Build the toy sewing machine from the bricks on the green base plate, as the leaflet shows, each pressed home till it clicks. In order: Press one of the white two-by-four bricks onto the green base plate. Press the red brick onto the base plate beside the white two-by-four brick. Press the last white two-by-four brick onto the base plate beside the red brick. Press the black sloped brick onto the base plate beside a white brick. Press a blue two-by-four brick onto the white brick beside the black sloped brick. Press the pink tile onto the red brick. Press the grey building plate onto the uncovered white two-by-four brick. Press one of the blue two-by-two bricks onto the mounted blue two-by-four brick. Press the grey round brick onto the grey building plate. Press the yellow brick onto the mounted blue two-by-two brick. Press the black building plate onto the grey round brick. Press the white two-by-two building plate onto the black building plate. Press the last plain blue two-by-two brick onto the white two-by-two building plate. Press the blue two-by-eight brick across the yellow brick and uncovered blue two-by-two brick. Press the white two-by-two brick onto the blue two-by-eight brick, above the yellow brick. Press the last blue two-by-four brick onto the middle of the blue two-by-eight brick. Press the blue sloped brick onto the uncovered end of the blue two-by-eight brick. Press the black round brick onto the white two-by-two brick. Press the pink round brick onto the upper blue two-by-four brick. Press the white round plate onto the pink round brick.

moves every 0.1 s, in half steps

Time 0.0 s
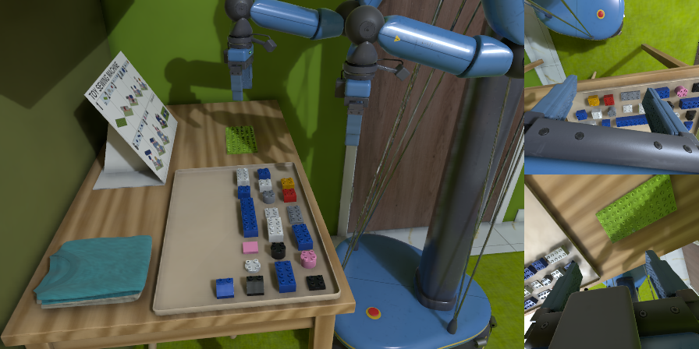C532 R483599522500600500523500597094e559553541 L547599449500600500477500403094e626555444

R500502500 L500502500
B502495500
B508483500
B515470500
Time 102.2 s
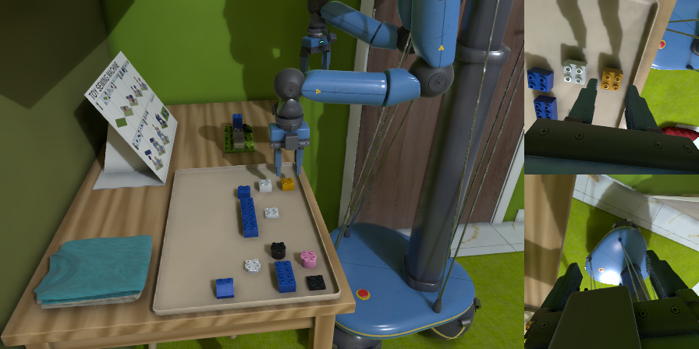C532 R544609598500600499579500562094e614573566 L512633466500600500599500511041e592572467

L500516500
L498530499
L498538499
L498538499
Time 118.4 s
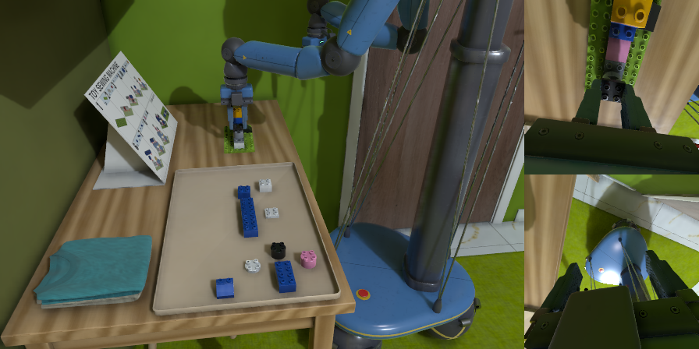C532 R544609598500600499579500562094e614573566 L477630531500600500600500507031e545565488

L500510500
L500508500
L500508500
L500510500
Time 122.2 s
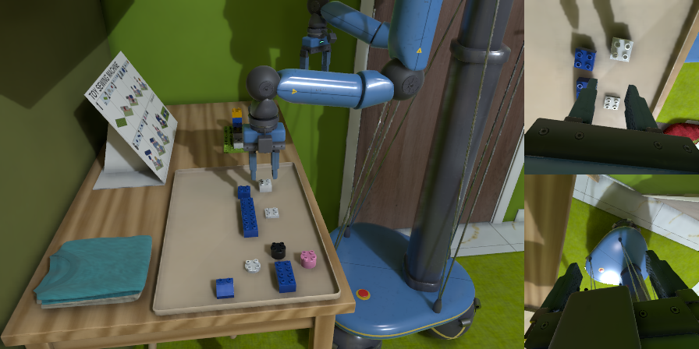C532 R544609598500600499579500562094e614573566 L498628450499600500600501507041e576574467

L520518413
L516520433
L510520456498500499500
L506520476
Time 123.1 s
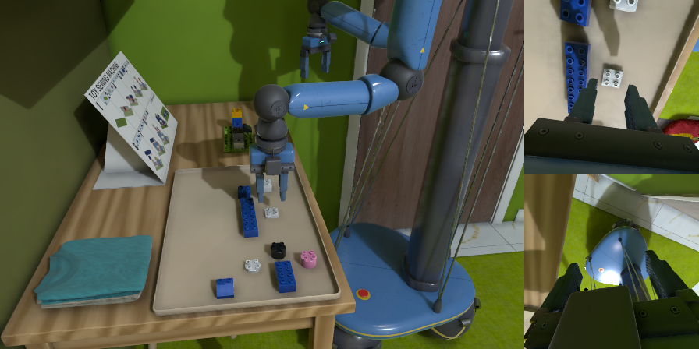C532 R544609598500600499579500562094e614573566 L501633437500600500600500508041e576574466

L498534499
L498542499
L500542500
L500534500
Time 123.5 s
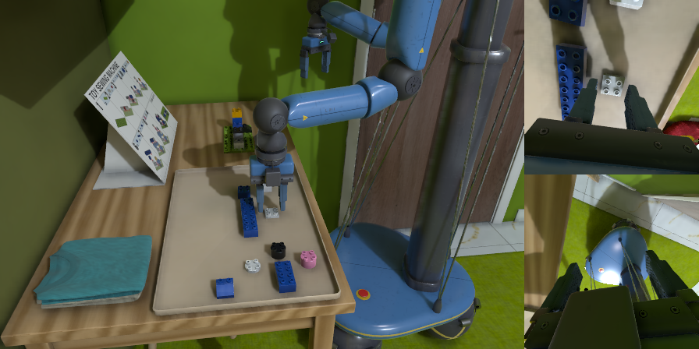C532 R544609598500600499579500562094e614573566 L501641437500600500600500508041e575574466

L500524500
L500512500
hold
L500502500
L500504500500500500460
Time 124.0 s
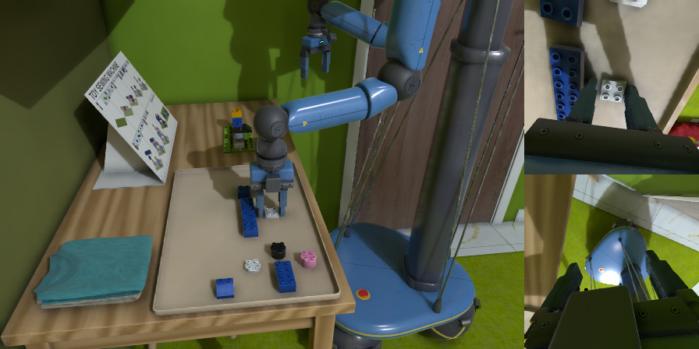C532 R544609598500600499579500562094e614573566 L501644437500600500600500508041e574574466

hold
L500502500
hold
hold
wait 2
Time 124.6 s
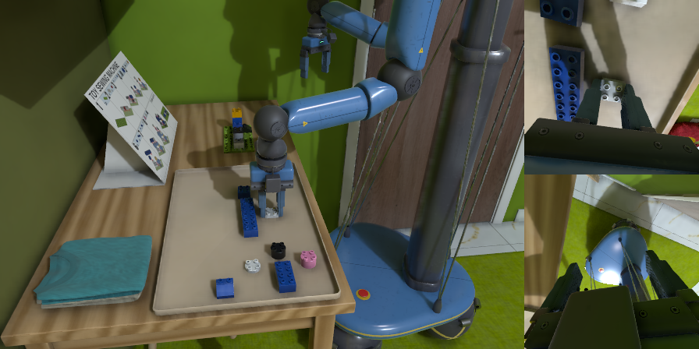C532 R544609598500600499579500562094e614573566 L501644437500600500600500508031e574574466

hold
L500484500
L499464502
L497448512
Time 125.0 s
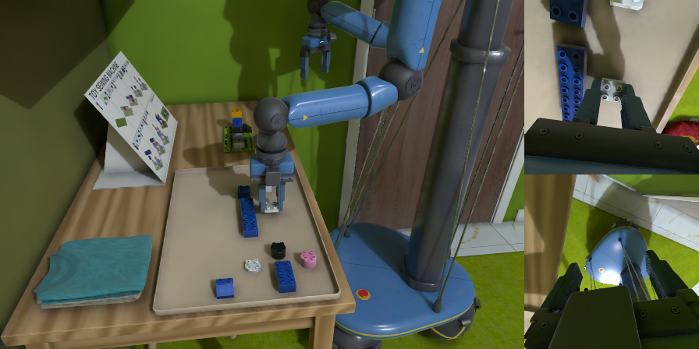C532 R544609598500600499579500562094e614573566 L501639437500600500600500508031e575574466

L494440528
L487450555
L480468581
L477480593
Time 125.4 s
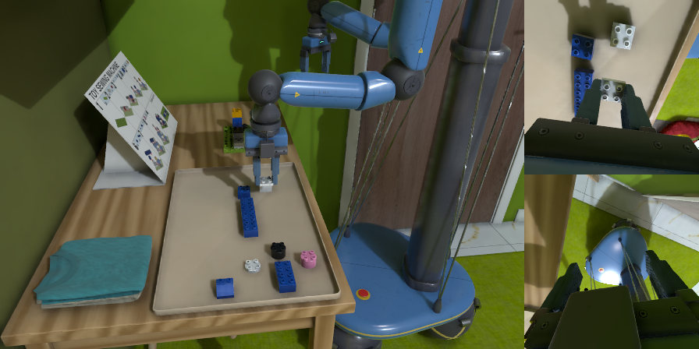C532 R544609598500600499579500562094e614573566 L497628451500600499600500507031e576574467

L476486596
L476490596
L476490596
L477490597
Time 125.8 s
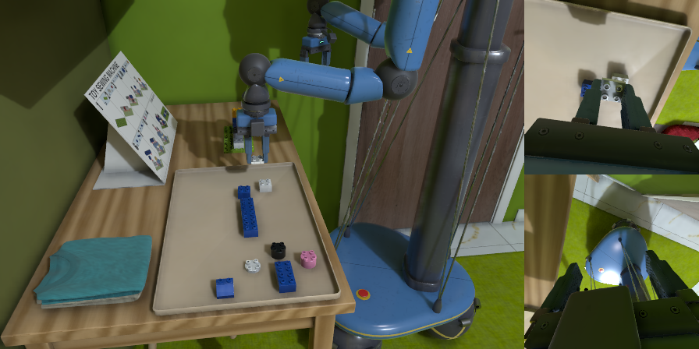C532 R544609598500600499579500562094e614573566 L492625472500600499600500507031e573574467

L477492599
L475490598
L476490596
L476490596
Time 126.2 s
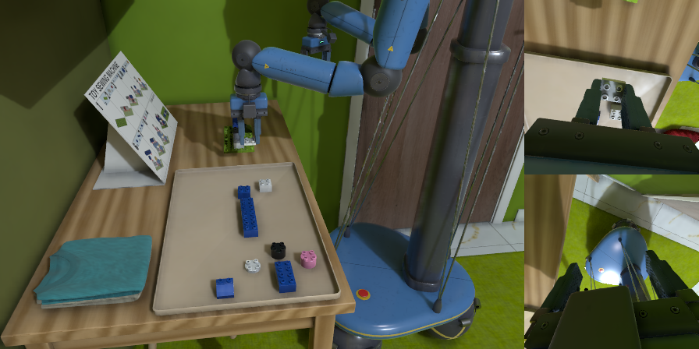C532 R544609598500600499579500562094e614573566 L487623493500600499600500508031e565573470

L476490596
L476490596
L476492596
L477496593
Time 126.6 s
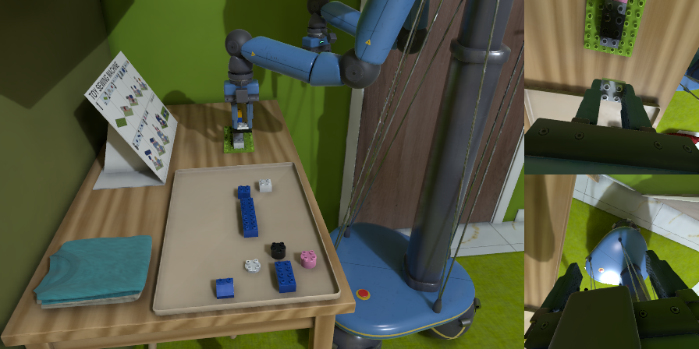C532 R544609598500600499579500562094e614573566 L481620514500600499600500508031e554570478

L479500589
L481504574
L486506557
L492510534
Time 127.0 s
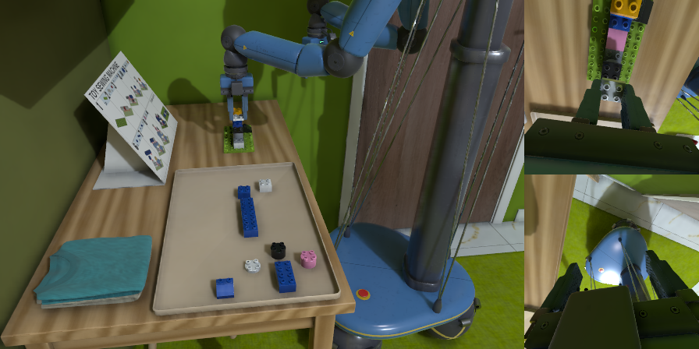C532 R544609598500600499579500562094e614573566 L478621529500600499600500508031e546566486

L495512515
L499510506
hold
hold
hold
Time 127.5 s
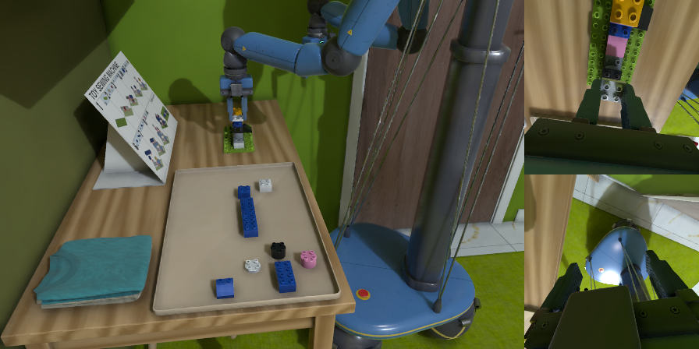C532 R544609598500600499579500562094e614573566 L478622531500600500600500508031e545565488

L498520499
L497534501
L497532501
L500522500
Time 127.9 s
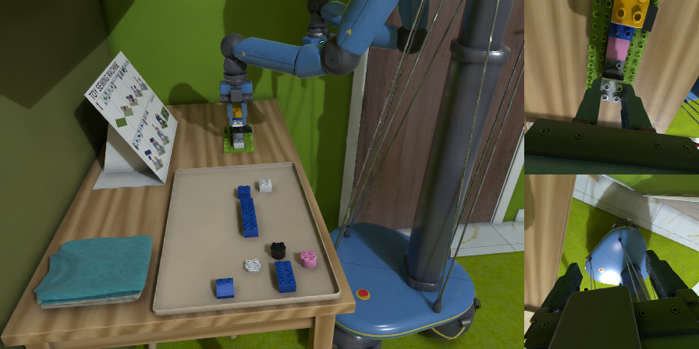C532 R544609598500600499579500562094e614573566 L477627531500600500600500508031e544565488

L500516500
L500512500
L500508500
L500508500
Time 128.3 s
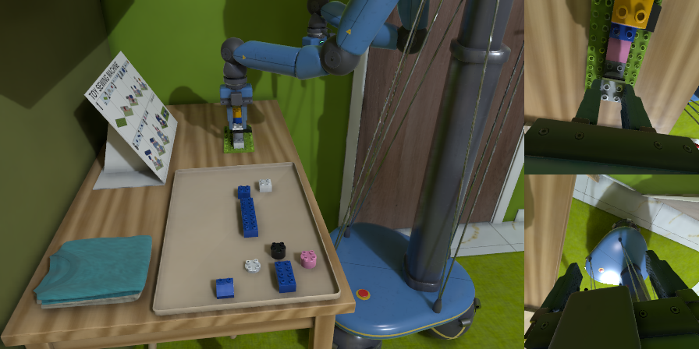C532 R544609598500600499579500562094e614573566 L477630531500600500600500508031e544565488

L500510500
L500512500
L500518500
L500522500
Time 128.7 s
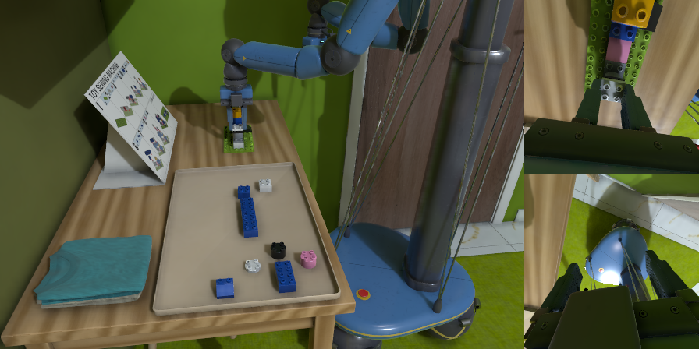C532 R544609598500600499579500562094e614573566 L477631531499600500600501508031e544565488

hold
hold
L501510498
L501504498500500500510
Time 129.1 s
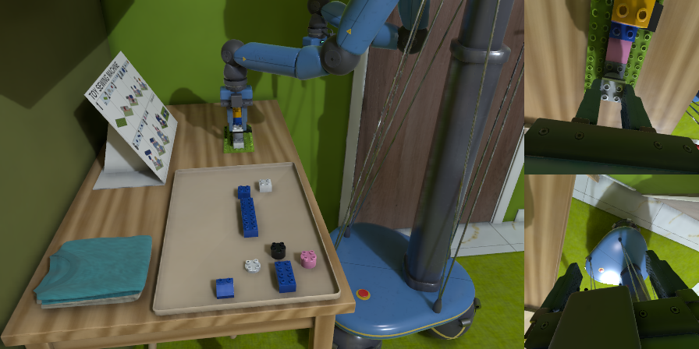C532 R544609598500600499579500562094e614573566 L477631531499600500600501508031e544565488

hold
hold
hold
hold
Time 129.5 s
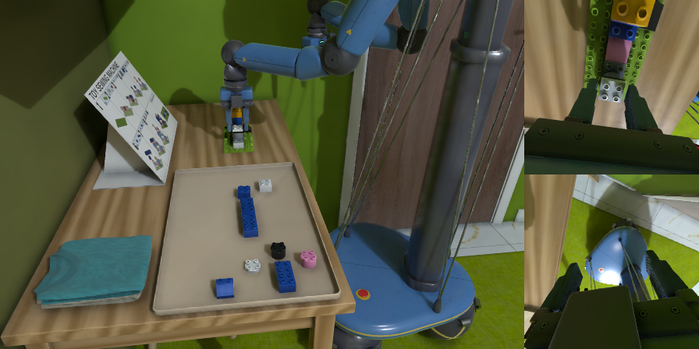C532 R544609598500600499579500562094e614573566 L477631531499600500600501508041e544565488

hold
L499482502
L501464498500502500500
L504456476
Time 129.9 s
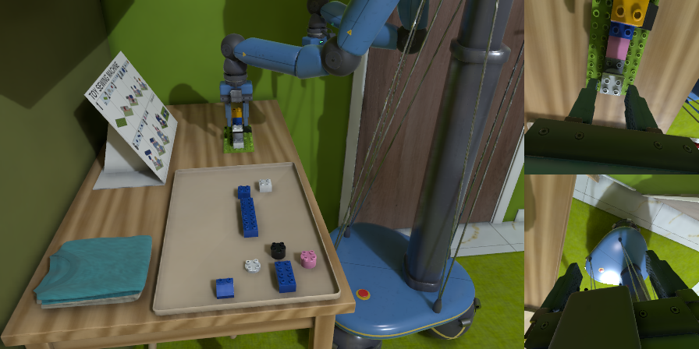C532 R544609598500600499579500562094e614573566 L477626530499600500600501507041e545565488

L505460448
L506478420501502498500
L508498401
L510510393500502500500
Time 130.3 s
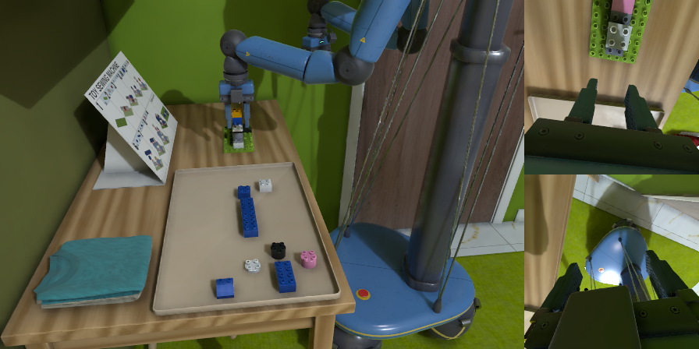C532 R544609598500600499579500562094e614573566 L479621512500600501600500506041e551569480

L510516393
L509518395498502499500
L509520395
L509520395498502499500
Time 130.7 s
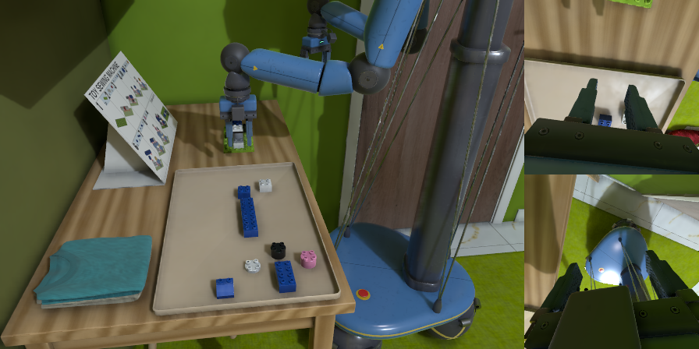C532 R544609598500600499579500562094e614573566 L481625488500600500600500504041e558572472

L510522393
L509520395499502502500
L507520398499502502500
L507522414
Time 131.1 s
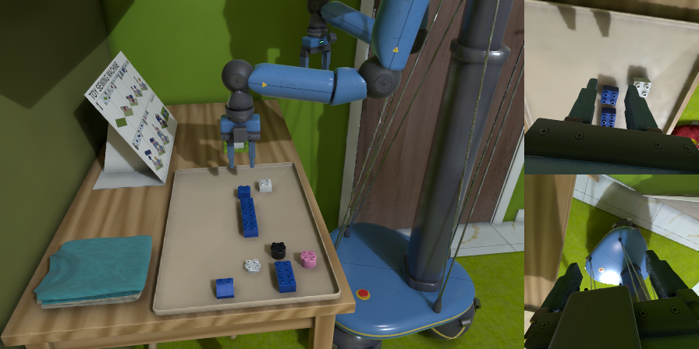C532 R544609598500600499579500562094e614573566 L483629466500600501600500503041e563573467

L505522433498502499500
L503522458
L501520477
L500514491
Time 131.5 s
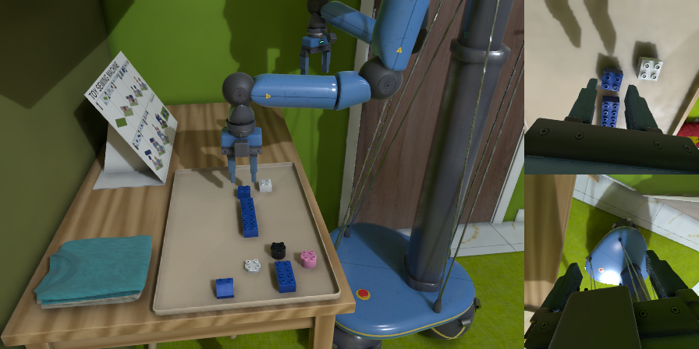C532 R544609598500600499579500562094e614573566 L484633457500600500600500502041e563573465

L499506497500502500500
hold
hold
L500516500
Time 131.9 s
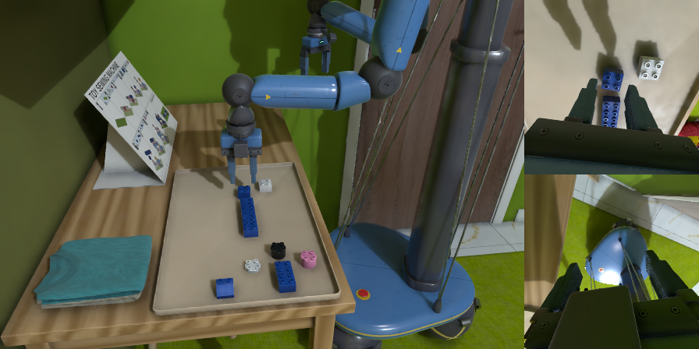C532 R544609598500600499579500562094e614573566 L484633457500600500600500501041e563573465

L500530500
L500536500
L500536500
L500530500
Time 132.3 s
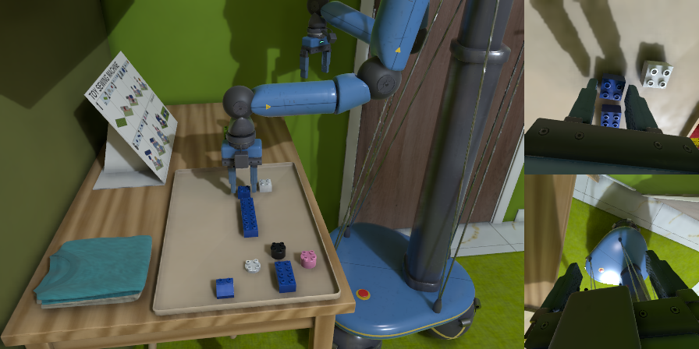C532 R544609598500600499579500562094e614573566 L484641457500600500600500501041e563572465

L500522500
hold
hold
hold
L500502500500500500460
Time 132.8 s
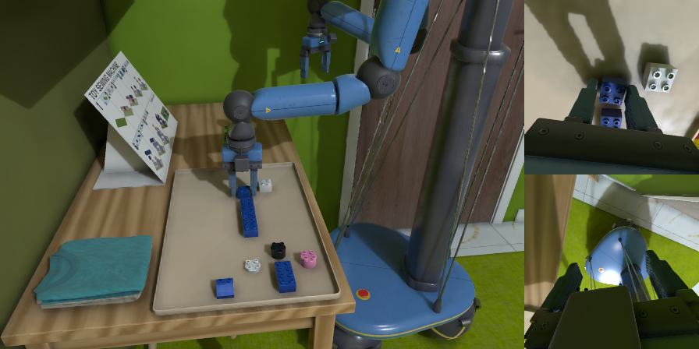C532 R544609598500600499579500562094e614573566 L484642457500600500600500501041e562572465

hold
hold
hold
hold
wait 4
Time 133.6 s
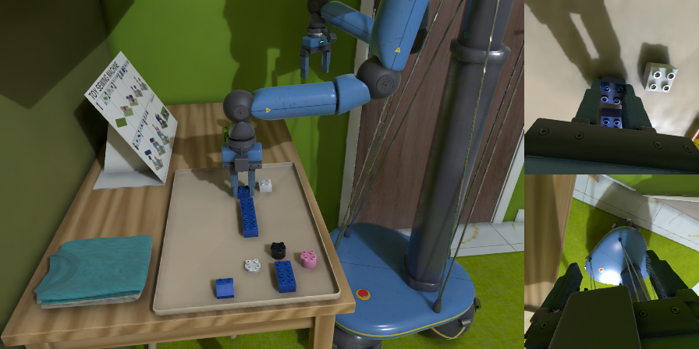C532 R544609598500600499579500562094e614573566 L484642457500600500600500501031e562572465

hold
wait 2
L500486500500498500500
L501466503
L499448513
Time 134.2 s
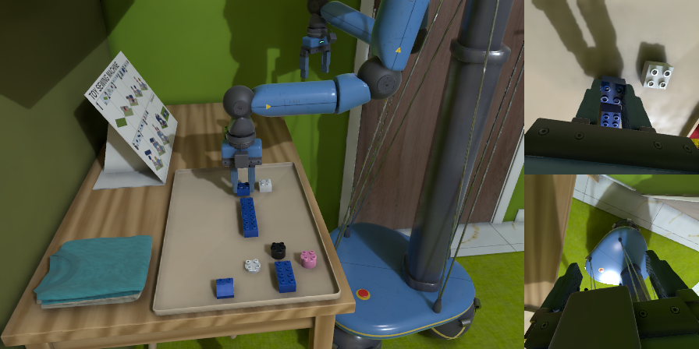C532 R544609598500600499579500562094e614573566 L484639457500600500600500502031e563573465

L497438527500498500500
L496446555
L494462580
L490474594
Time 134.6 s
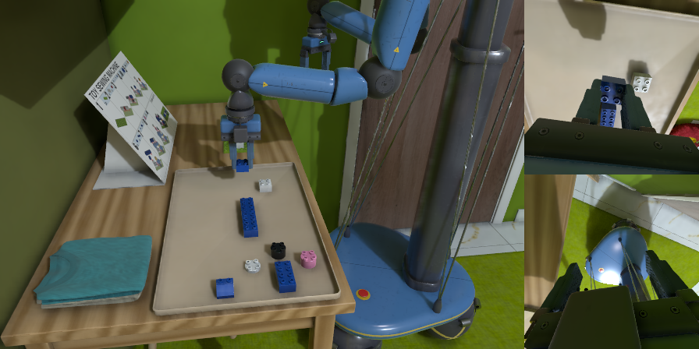C532 R544609598500600499579500562094e614573566 L483627469500600500600500503031e563573467

L490480598500498500500
L493484597
L493486597
L491486596502498501500
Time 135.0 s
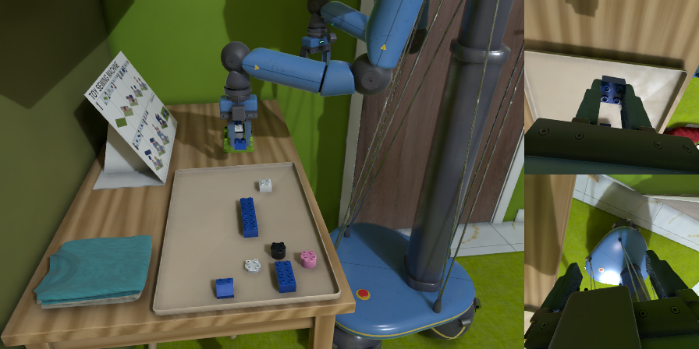C532 R544609598500600499579500562094e614573566 L481623490500600499600500504031e558572471

L490486598
L492486599
L493488597501498498500
L492492594
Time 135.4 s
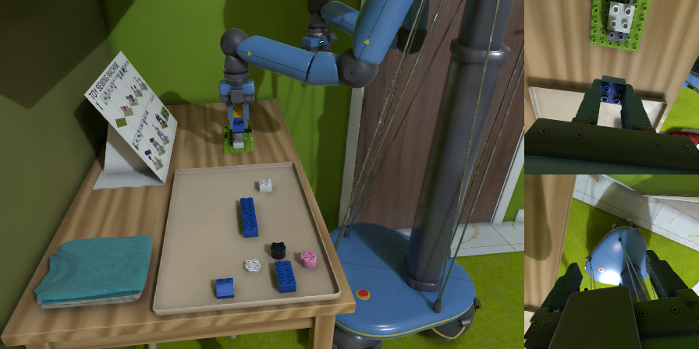C532 R544609598500600499579500562094e614573566 L479619512500600499600500505031e551569479

L491496590502498501500
L493502576
L495508557
L497512536
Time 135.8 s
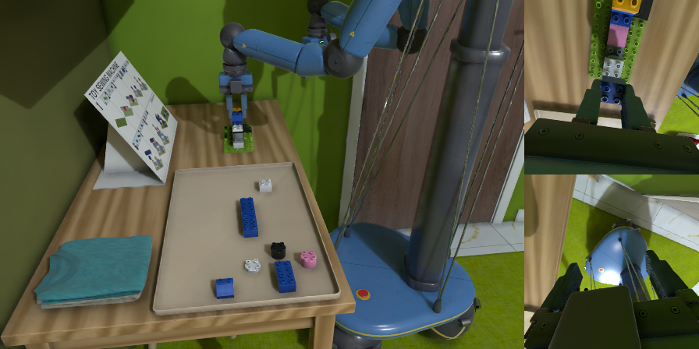C532 R544609598500600499579500562094e614573566 L477619528500600500600500506031e545566486

L499512517500498500500
L499510506
hold
hold
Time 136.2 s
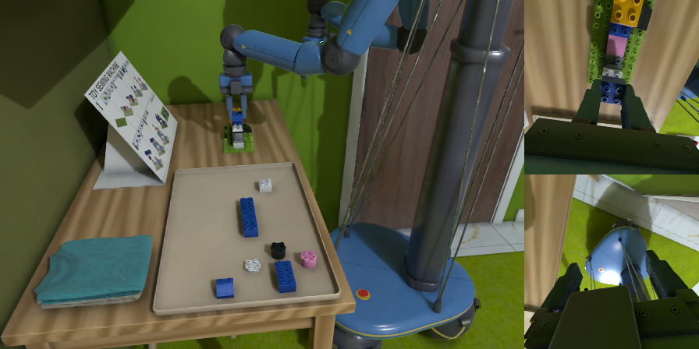C532 R544609598500600499579500562094e614573566 L477621531500600500600500507031e545565488

hold
hold
L500512500
L498522499
L498524499
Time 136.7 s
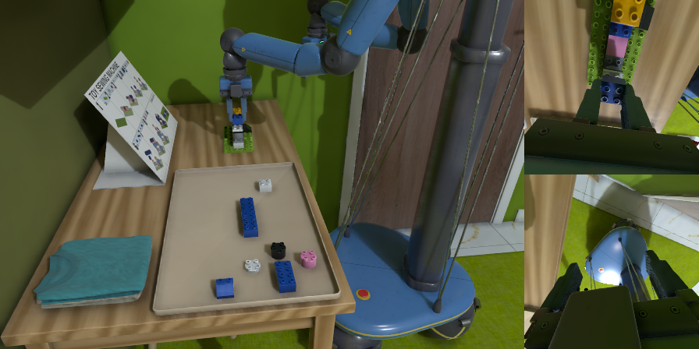C532 R544609598500600499579500562094e614573566 L477624531500600499600500507031e544565488

L500520500
L500516500
L500510500
L500508500
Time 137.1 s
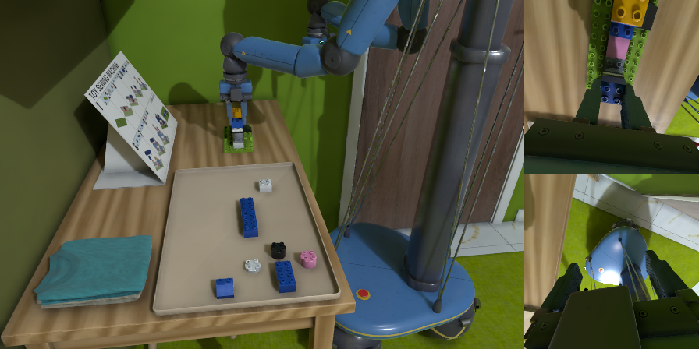C532 R544609598500600499579500562094e614573566 L477626531500600500600500507031e544565488

L500508500
L500510500
L500514500
L500518500
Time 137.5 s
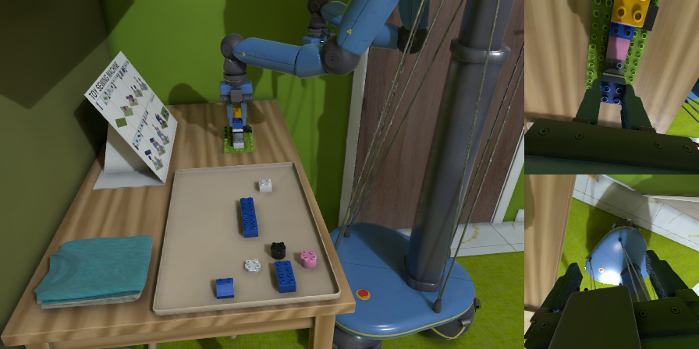C532 R544609598500600499579500562094e614573566 L477627531500600500600500507031e544565488

L500522500
hold
hold
hold
L500510500
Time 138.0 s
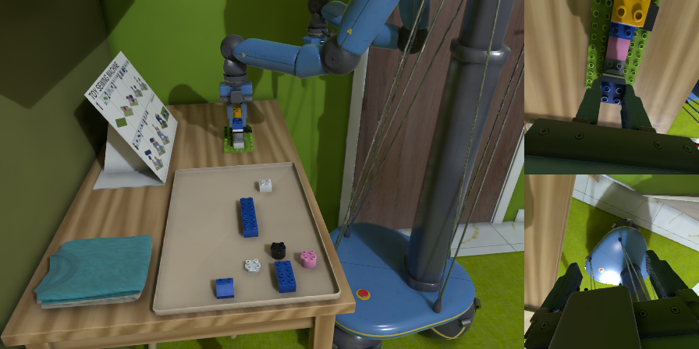C532 R545609598500600499579500562094e614573566 L477627531500600500600500507031e544565488

L500504500500500500511
hold
hold
hold
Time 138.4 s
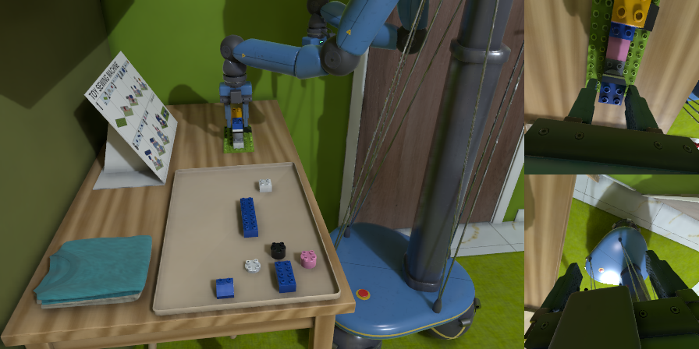C532 R544609598500600499579500562094e614573566 L477628531500600500600500507042e544565488

hold
hold
hold
L501484498
L502468490
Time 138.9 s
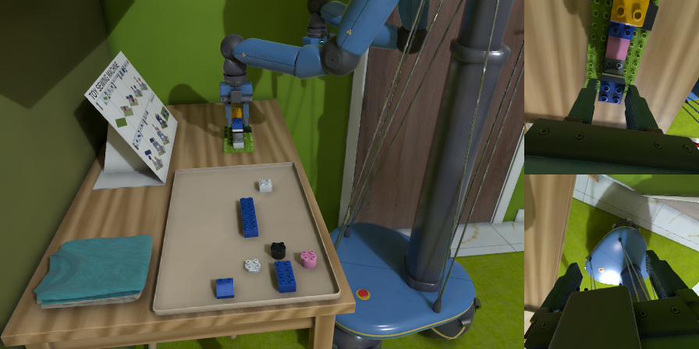C532 R544609598500600499579500562094e614573566 L477626530500600500600500507042e545565488

L503468462
L506480431
L509494408500498500500
L512504398
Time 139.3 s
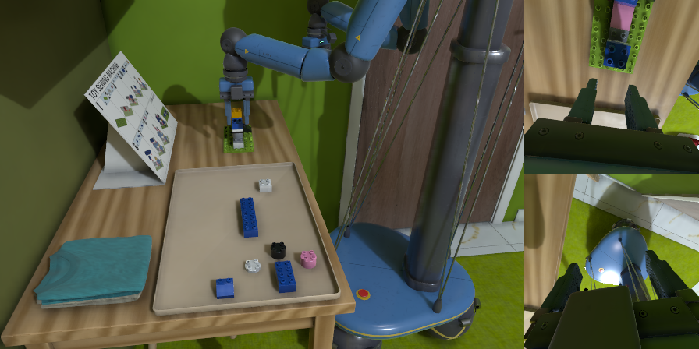C532 R544609598500600499579500562094e614573566 L479621517500600500600500508042e550568481

L511510396
L511514396
L510514397
L510514397
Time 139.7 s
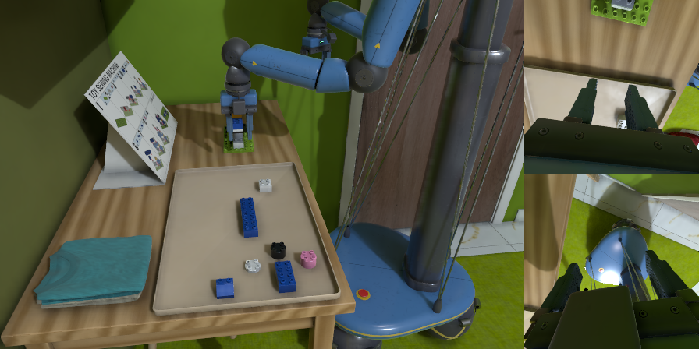C532 R544609598500600499579500562094e614573566 L481623494500600501600500508042e558571472

L511516396498498499500
L511516394
L511514396
L511514396
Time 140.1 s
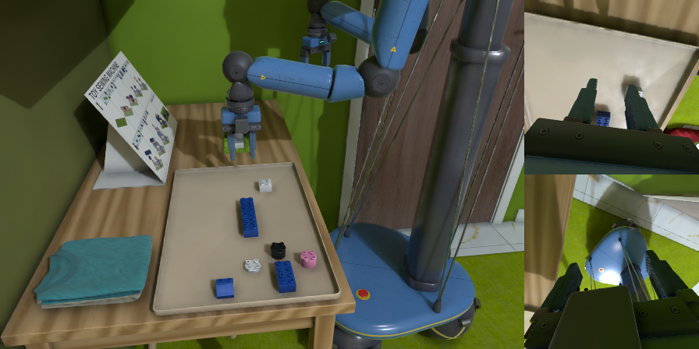C532 R544609598500600499579500562094e614573566 L484626471500600500600500509042e563573467

L510514397
L510514397
L511516396
L509516399497498501500
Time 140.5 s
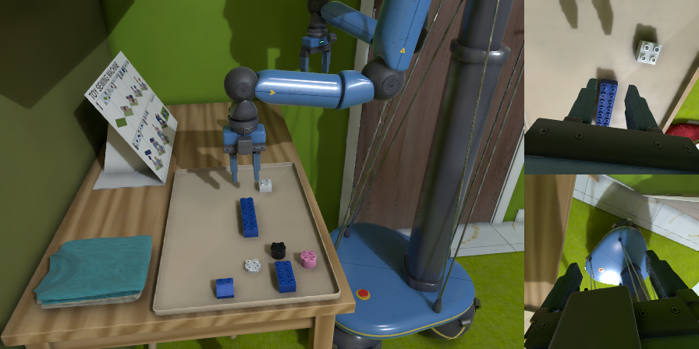C532 R544609598500600499579500562094e614573566 L486628448500600500600500509042e564573464

L509516414
L505518433
L501520457500498500500
L501518477
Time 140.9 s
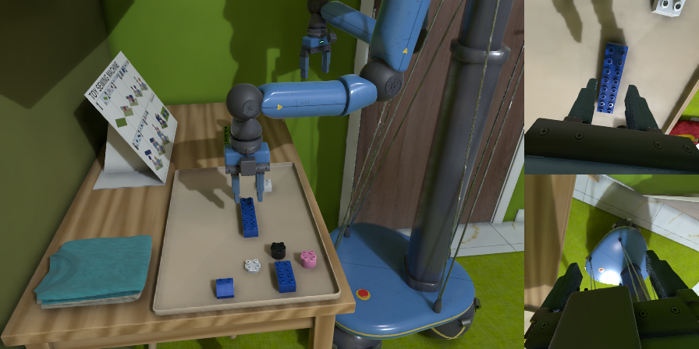C532 R544609598500600499579500562094e614573566 L488632433500600500599500510042e563572461

L501512492
hold
L500502500
hold
